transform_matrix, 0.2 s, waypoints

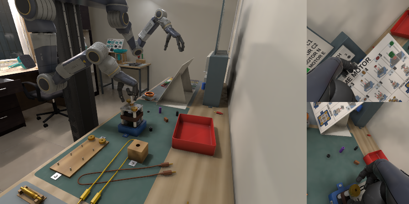R 379 -28 938, 0 0 -100, 60 80 0, 25, tips 15 19 125, 16 75 125, 6 43 74, -10 40 66, -21 40 59. L 331 448 1133, 0 0 -100, -100 0 0, 96, tips 15 12 123, 21 -106 124, 4 -106 125, -13 -107 122, -28 -104 102. Base. Camera 855 -502 1202, -53 75 -39, 81 59 2
right matrix: -0.796 0.605 -0.003 0.379 0.605 0.796 0.005 -0.028 0.006 0.002 -1.000 0.938; gripper: 0.025; thumb: 0.015 0.019 0.125; index: 0.016 0.075 0.125; middle: 0.006 0.043 0.074; ring: -0.010 0.040 0.066; little: -0.021 0.040 0.059
left matrix: 0.000 -1.000 -0.002 0.331 -1.000 0.000 -0.002 0.448 0.002 0.002 -1.000 1.133; gripper: 0.096; thumb: 0.015 0.012 0.123; index: 0.021 -0.106 0.124; middle: 0.004 -0.106 0.125; ring: -0.013 -0.107 0.122; little: -0.028 -0.104 0.102
base: 0.000 0.000 0.000

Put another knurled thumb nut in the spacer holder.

right matrix: -0.691 0.723 -0.005 0.380 0.723 0.691 0.004 -0.029 0.007 -0.001 -1.000 0.938; gripper: 0.013; thumb: 0.015 0.028 0.125; index: 0.016 0.067 0.126; little: -0.022 0.040 0.058
left matrix: 0.000 -1.000 -0.001 0.330 -1.000 0.000 -0.001 0.448 0.001 0.001 -1.000 1.133
